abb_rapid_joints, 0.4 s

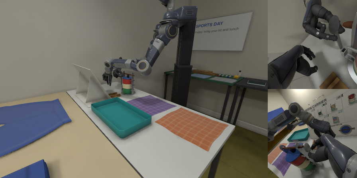R joints 28 35 -53 57 98 -77 -20, 454 2 145, -63 64 -44, 72 69 -2, 2, tips 15 35 125, 16 58 126, 7 45 63, -10 43 56, -22 42 50. L joints 22 39 -52 64 55 -63 -46, 555 56 82, 0 0 -100, -46 89 0, 29, tips 15 -25 124, 24 -69 125, 6 -69 125, -10 -40 66, -21 -39 60. Torso joints 669. Base. Camera 279 1152 399, 4 -95 -32, -100 -4 0
T_ROB_R: MoveAbsJ [27.6,35.1,-52.8,56.8,97.6,-76.8,-20.4], vmax, fine, tool0;
T_ROB_R: g_MoveTo 1.8;
T_ROB_R: Set_thumb [15.4,34.6,124.6];
T_ROB_R: Set_index [16.2,57.9,125.7];
T_ROB_R: Set_middle [6.6,44.9,62.7];
T_ROB_R: Set_ring [-10.4,42.7,55.9];
T_ROB_R: Set_little [-22.0,42.2,50.5];
T_ROB_L: MoveAbsJ [21.8,39.2,-51.7,64.2,55.1,-62.9,-45.6], vmax, fine, tool0;
T_ROB_L: g_MoveTo 29.3;
T_ROB_L: Set_thumb [15.1,-24.7,124.3];
T_ROB_L: Set_index [23.8,-69.0,125.4];
T_ROB_L: Set_middle [6.5,-69.0,125.2];
T_ROB_L: Set_ring [-9.8,-40.5,65.8];
T_ROB_L: Set_little [-21.0,-38.9,59.9];
Set_torso [668.8];
Set_base [0.0,0.0,0.0];

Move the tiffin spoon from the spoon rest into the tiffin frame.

T_ROB_R: MoveAbsJ [27.8,33.9,-53.5,58.1,96.1,-75.9,-20.5], vmax, fine, tool0;
T_ROB_R: g_MoveTo 0.0;
T_ROB_R: Set_thumb [16.7,43.7,122.1];
T_ROB_R: Set_index [17.5,48.7,122.7];
T_ROB_R: Set_middle [6.5,45.0,63.3];
T_ROB_R: Set_ring [-10.2,42.5,56.1];
T_ROB_R: Set_little [-21.6,41.8,51.0];
T_ROB_L: MoveAbsJ [21.7,39.2,-51.7,64.2,55.2,-62.9,-45.6], vmax, fine, tool0;
T_ROB_L: g_MoveTo 29.2;
T_ROB_L: Set_thumb [15.2,-24.7,124.3];
T_ROB_L: Set_index [23.8,-68.6,125.3];
T_ROB_L: Set_ring [-9.9,-40.6,65.8];
T_ROB_L: Set_little [-21.6,-38.7,59.8];
